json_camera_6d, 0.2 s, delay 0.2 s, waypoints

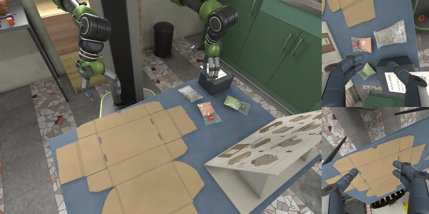R -210 -50 701, 28 77 58, 94 -35 2, 79, tips 0 -49 146, 12 48 147, -12 48 147. L 206 -141 798, 2 86 50, -15 -50 86, 54, tips 0 37 146, 12 -34 147, -12 -34 147. Base. Camera 640, 3 -64 -77
{"right": {"position": [-0.210, -0.050, 0.701], "rotation": [-0.217, -0.539, 0.813, 0.936, -0.350, 0.018], "gripper": 0.079, "thumb": [0.000, -0.049, 0.146], "index": [0.012, 0.048, 0.147], "middle": [-0.012, 0.048, 0.147]}, "left": {"position": [0.206, -0.141, 0.798], "rotation": [-0.989, 0.095, -0.116, -0.148, -0.496, 0.856], "gripper": 0.054, "thumb": [0.000, 0.037, 0.146], "index": [0.012, -0.034, 0.147], "middle": [-0.012, -0.034, 0.147]}, "base": [0.000, 0.000, 0.000]}

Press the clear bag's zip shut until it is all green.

{"right": {"position": [-0.175, -0.045, 0.707], "rotation": [-0.638, -0.446, 0.627, 0.747, -0.554, 0.367], "gripper": 0.080, "thumb": [0.000, -0.050, 0.146], "index": [0.012, 0.048, 0.147], "middle": [-0.012, 0.048, 0.147]}, "left": {"position": [0.206, -0.141, 0.798], "rotation": [-0.989, 0.094, -0.117, -0.149, -0.496, 0.856], "gripper": 0.039, "thumb": [0.000, 0.028, 0.146], "index": [0.012, -0.026, 0.147], "middle": [-0.012, -0.026, 0.147]}, "base": [0.000, 0.000, 0.000]}
